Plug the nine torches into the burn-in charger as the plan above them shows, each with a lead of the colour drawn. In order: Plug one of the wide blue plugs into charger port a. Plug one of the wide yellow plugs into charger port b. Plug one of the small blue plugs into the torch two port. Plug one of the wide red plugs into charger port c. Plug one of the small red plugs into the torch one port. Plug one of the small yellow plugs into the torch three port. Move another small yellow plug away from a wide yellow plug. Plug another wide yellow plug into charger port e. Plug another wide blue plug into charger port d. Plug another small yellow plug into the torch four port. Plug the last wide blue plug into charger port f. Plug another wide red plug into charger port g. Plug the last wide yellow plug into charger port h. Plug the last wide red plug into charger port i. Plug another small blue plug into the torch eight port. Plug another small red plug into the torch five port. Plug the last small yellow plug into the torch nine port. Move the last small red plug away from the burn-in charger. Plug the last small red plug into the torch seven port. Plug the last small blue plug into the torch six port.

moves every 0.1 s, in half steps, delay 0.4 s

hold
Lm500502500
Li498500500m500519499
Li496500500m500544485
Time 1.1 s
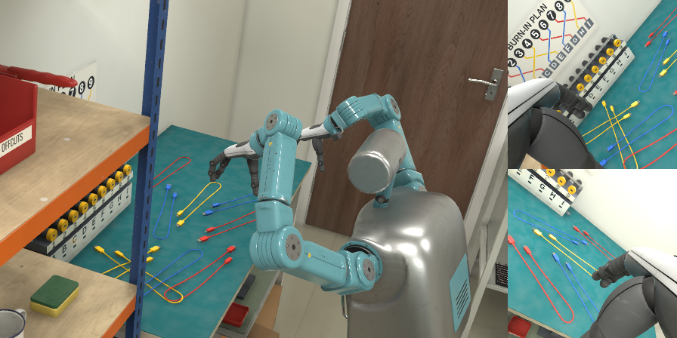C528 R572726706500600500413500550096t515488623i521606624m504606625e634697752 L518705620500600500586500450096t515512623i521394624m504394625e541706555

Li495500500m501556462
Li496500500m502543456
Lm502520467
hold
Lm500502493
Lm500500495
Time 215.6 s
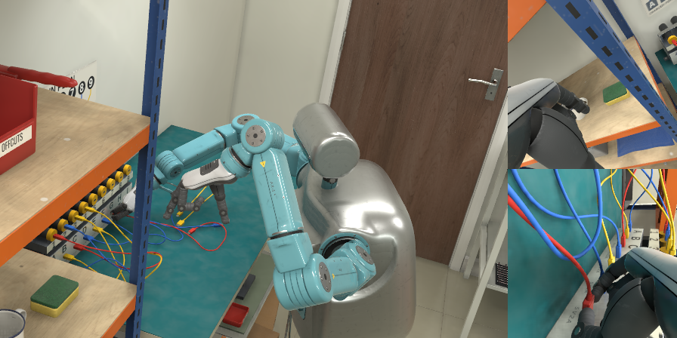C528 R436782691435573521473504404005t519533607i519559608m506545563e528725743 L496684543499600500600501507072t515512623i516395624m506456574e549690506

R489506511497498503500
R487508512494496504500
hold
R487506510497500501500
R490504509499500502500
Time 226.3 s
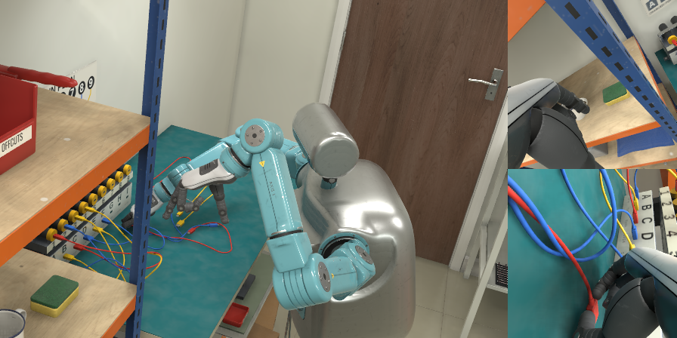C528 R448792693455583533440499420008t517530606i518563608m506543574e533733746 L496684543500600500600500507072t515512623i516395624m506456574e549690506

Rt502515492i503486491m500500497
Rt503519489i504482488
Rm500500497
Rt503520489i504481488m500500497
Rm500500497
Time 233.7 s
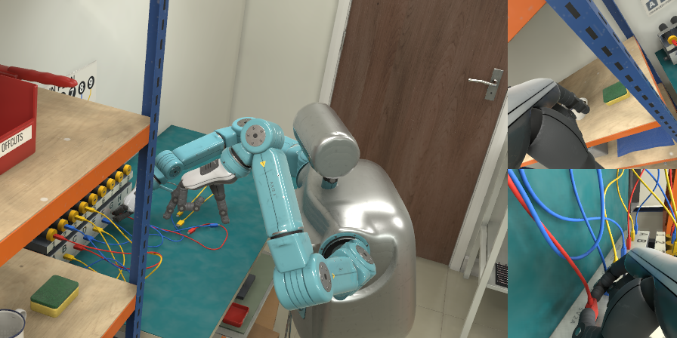C528 R437783692436573523475508404005t519533607i519559608m506546563e529727743 L496684543499600500600501507072t515512623i516395624m506456574e549690506

R489500506491502501500
hold
hold
hold
R488500508500502500500
R486500507500504500500
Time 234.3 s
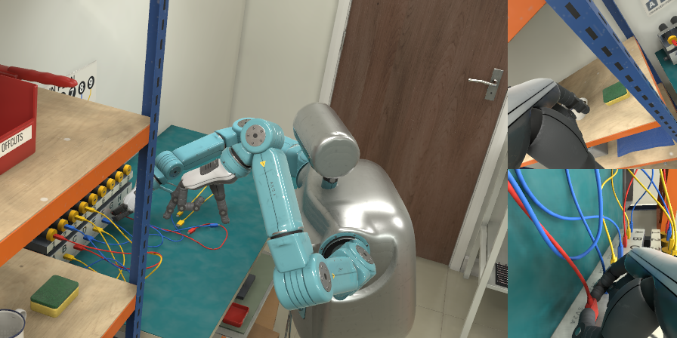C528 R436783692436574520473504404005t519533607i519559608m506546563e529728744 L496684543499600500600501507072t515512623i516395624m506456574e549690506

hold
hold
hold
hold
R491502507
R488500508
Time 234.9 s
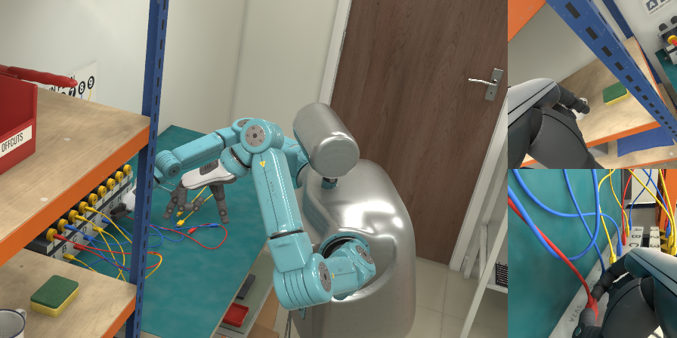C528 R435783692436574520473502404005t519533607i519559608m506546563e529728743 L496684543500600500600500507072t515512623i516395624m506456574e549690506

R486500507
R488500508
R495500507
R500500504t500515492i503485491
R501502503t500505498i501494498
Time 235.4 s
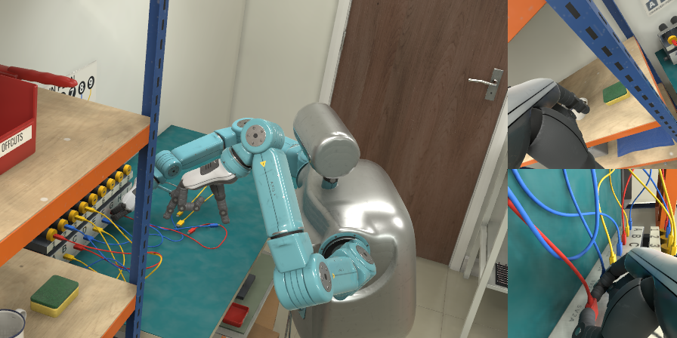C528 R435783692436574520473503404005t519533606i519559608m506546563e529728743 L496684543499600500600501507072t515512623i516395624m506456574e549690506

Rt501499500i501500500
Rt501498500i501501500
Rt500497500i500502500
Rt500497500i500502500
Rt499495500i499506500m500499502
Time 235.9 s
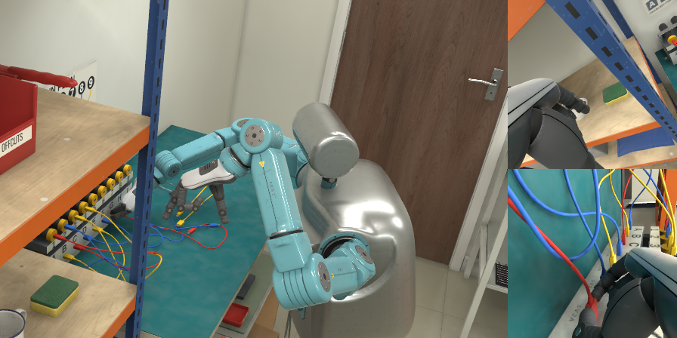C528 R435783692436574520472503404005t519533607i518559608m506546563e529728743 L496684543500600500600500507072t515512623i516395624m506456574e549690506

Rt499497500i499506499m500498506
Rm500498507
Rt499500500i499502500m500499507
R501498498m500500506
R508490497
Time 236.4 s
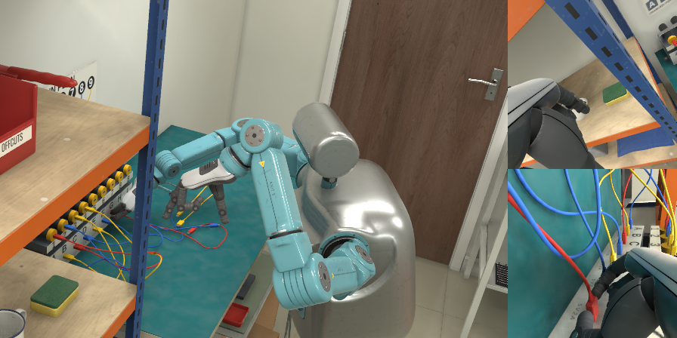C528 R435783693436574521472503404012t519528606i518564608m506545564e529728744 L496684543500600500600500507072t515512623i516395624m506456574e549690506

R515482495m500500503
R530474490
R541470488i500499500
R548476489500498500500
R549486496500494500500t500498500i500502500
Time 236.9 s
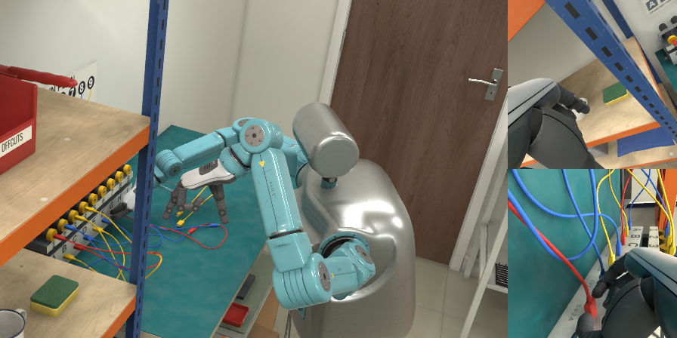C528 R436782692436574520472503404013t518527606i517567608m506543573e530728744 L496684543500600500600500507072t515512623i516395624m506456574e549690506

R548496504500484500500i500502500
R546502510501474498500
R542504513501464498500
R540504514498458499500
R537504515498450499500
